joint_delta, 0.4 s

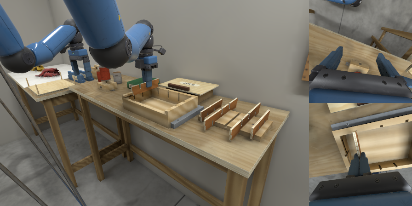R joints -22 23 81 0 -103 -146, 535 -28 951, 0 0 -100, -20 -98 0, 5. L joints 18 11 104 0 -114 -18, 468 344 982, 0 0 -100, 0 100 0, 94. Torso joints 793. Base. Camera -67 -489 1172, 75 54 -38, 56 -83 -6

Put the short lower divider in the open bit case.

R497493486497524498495 L500500499500500500500 B500500500
